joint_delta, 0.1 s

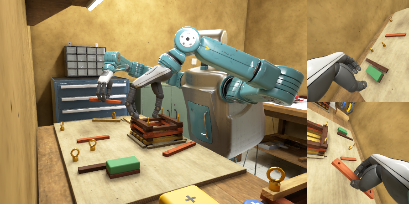R joints 120 39 -84 89 98 -67 1, 618 -120 160, 1 0 -100, 63 78 0, 17, tips 15 31 124, 21 63 125, 4 63 125. L joints 130 70 -87 95 92 -76 13, 587 380 196, 0 0 -100, -97 23 0, 36, tips 15 -21 124, 21 -72 125, 4 -72 126. Torso joints 134. Base. Camera 788 960 338, -35 -92 -18, -93 36 1

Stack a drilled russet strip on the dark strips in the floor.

R505476521549551488458485t501512496i500492498m500496499 L500500500500500500500499t500500500i500501500 B500500500
